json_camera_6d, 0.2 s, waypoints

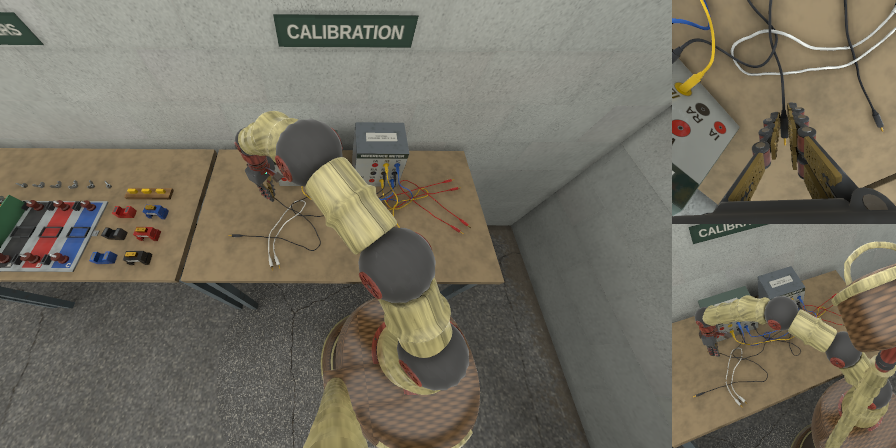R -260 -118 1000, -1 46 89, -53 75 -40, 10. Base. Camera 925, 0 -47 -88
{"arm": {"position": [-0.260, -0.118, 1.000], "rotation": [0.849, 0.471, -0.238, -0.528, 0.750, -0.398], "gripper": 0.010}, "base": [0.000, 0.000, 0.000]}

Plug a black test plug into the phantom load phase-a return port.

{"arm": {"position": [-0.233, -0.141, 0.988], "rotation": [0.597, 0.713, -0.369, -0.802, 0.527, -0.281], "gripper": 0.000}, "base": [0.000, 0.000, 0.000]}
